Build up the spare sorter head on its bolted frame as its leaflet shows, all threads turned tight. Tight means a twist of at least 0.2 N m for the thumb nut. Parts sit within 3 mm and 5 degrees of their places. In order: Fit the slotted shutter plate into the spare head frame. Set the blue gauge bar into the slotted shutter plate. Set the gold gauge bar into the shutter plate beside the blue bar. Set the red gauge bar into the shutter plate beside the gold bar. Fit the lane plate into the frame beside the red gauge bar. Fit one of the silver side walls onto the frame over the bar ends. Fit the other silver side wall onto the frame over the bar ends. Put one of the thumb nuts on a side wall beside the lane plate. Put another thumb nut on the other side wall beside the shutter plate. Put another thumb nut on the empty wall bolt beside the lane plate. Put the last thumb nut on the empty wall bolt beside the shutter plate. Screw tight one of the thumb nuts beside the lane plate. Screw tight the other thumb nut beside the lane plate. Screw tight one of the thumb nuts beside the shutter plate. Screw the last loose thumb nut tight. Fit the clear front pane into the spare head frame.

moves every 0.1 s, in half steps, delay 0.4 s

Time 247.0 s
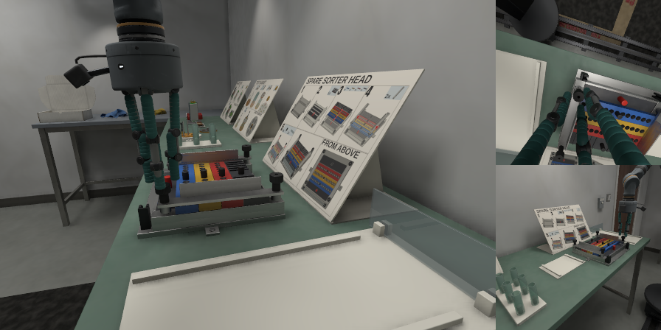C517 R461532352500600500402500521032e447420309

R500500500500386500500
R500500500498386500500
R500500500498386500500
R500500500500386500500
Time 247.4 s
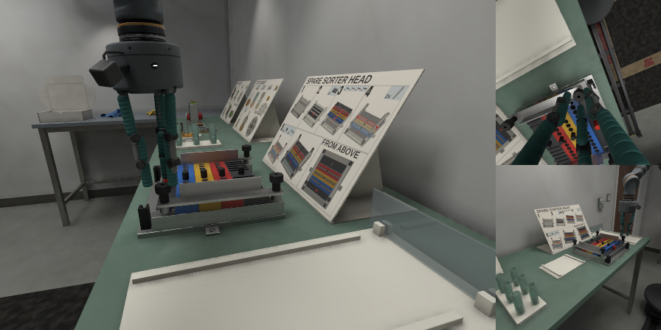C517 R462532352501600500414500448032e449420309

R500500500500386500500
R500502500500386500500
R500506502500394500500
R500506502500432500500
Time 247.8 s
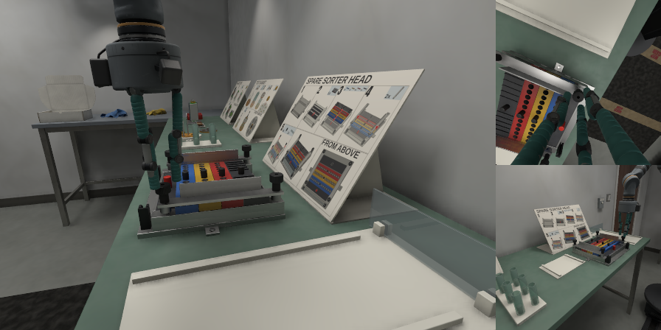C517 R461532352500600500494500400032e450421308

R500502500
hold
hold
R500502500500548500482
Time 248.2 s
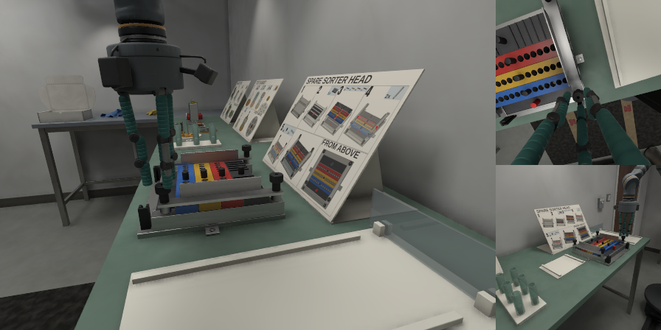C517 R461533352500600500570500429032e452422307

R500504500500596500500
R500504500500614500500
R500502500500614500500
R500500500500614500500
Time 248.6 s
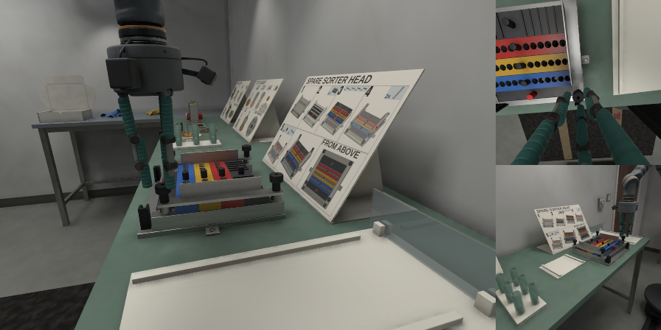C517 R461533352500600500577500437032e452422307

R500500500500614500500
R500500500502616500500
R500500500502614500500
R500500500501614502500
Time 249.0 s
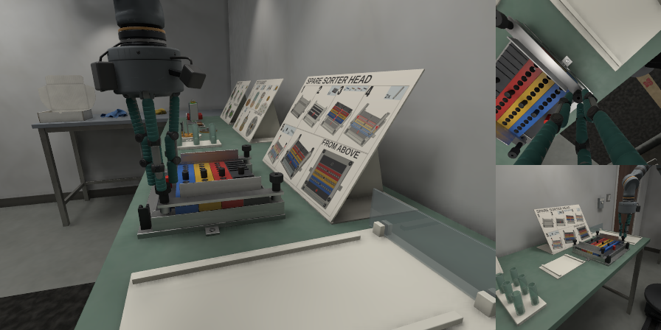C517 R461533352500600500521500402023e451422308

R500500500500614502500
R502500500500616500500
R502500500500616500500
R502500499502614500500
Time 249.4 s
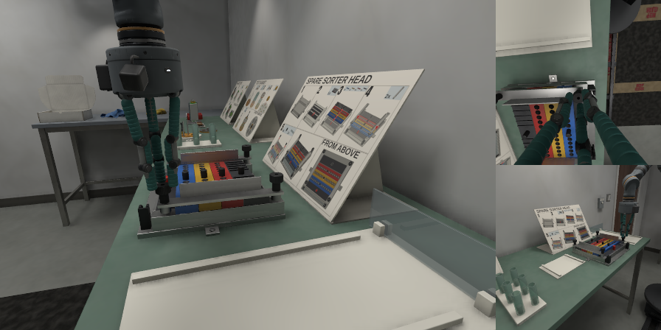C517 R461533352501600500439500420023e449421309

R502500499502614500500
R502500499500616500500
R502500499500616500500
R502500499500614500500
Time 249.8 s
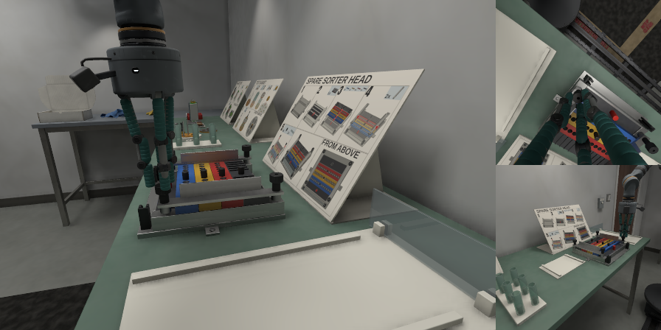C517 R461533352500600499400500505023e448421310

R503500497500616500500
R503500497500616500500
R501500496500614500500
R501500496500614500500
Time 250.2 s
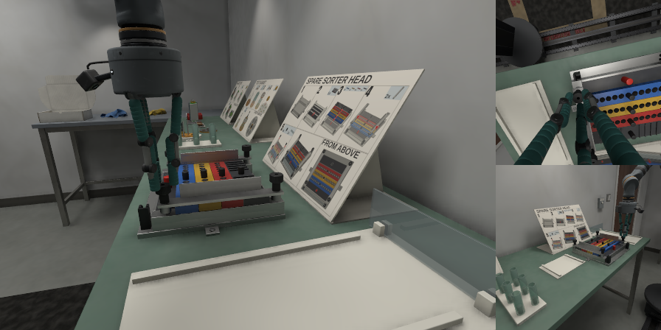C517 R461533352500600500431500572023e446421311

R501500496500616500500
R501500496500616500500
R501500496498614500500
R501500496498614501500
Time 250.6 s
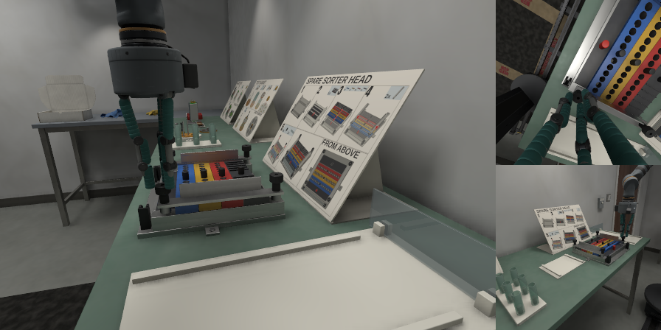C517 R461533353499600500520500598023e444421311

R501500496500616500500
R499500496500616500500
R499498496500600500510
R501494496498520500509
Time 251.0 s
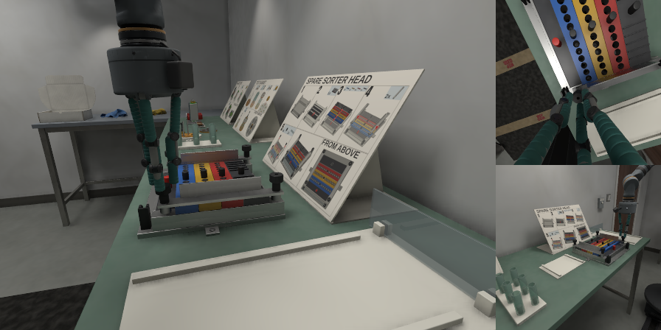C517 R461533353500600500587500549023e442422311

R501490496498434500500
R500494500500392500500
R498500501500386500500
R498500501498386500500
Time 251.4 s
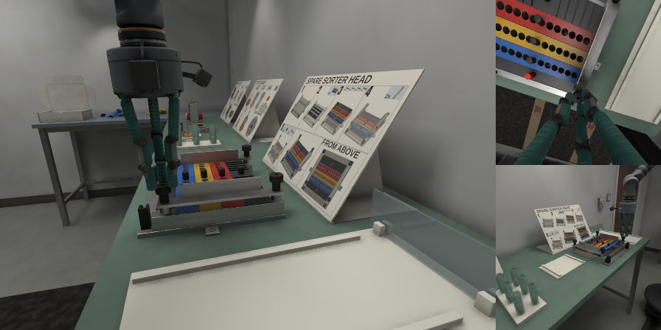C517 R461533352500600501595500469023e439423311

R500500500498386500500
R502500500500386500500
R502500500500386500500
R500500500500386500500
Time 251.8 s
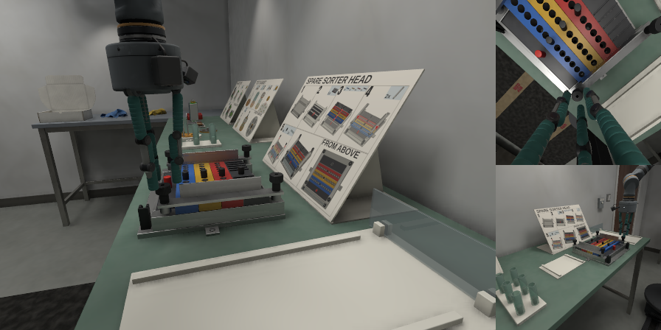C517 R462532352500600500597500523032e441421311

R498500500498386500500
R500500500498386500500
R500500502500386502500
R500500500500386502500
